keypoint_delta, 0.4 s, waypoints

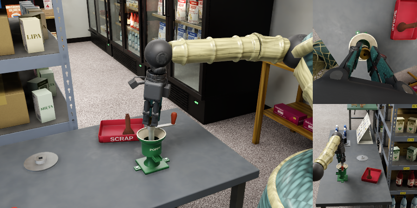R -22 471 943, -11 99 9, 21 -7 98, 24. Camera 664, 0 41 91, 100 1 0

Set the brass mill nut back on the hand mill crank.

R483500512532501504521506456
